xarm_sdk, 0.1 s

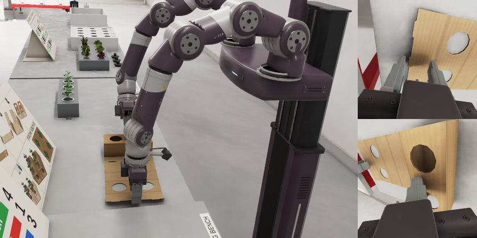R 472 -85 72, -1 58 -82, 1 -82 -58, 0. L 470 220 29, 0 -14 -99, 0 -99 14, 44. Base. Camera 571 1202 704, -20 -90 -39, -98 19 7
right.set_servo_cartesian([471.8, -84.8, 72.3, -144.8, 0.2, 0.9])
right.set_gripper_position(0)
left.set_servo_cartesian([470.1, 219.6, 29.2, 171.8, 0.2, -0.1])
left.set_gripper_position(402)
base.move(0.0, 0.0, 0.0)

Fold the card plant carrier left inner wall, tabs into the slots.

right.set_servo_cartesian([471.0, -83.7, 67.5, -144.9, 0.4, 0.9])
left.set_servo_cartesian([470.1, 223.9, 16.5, 171.8, 0.1, -0.1])
base.move(0.0, 0.1, 0.0)
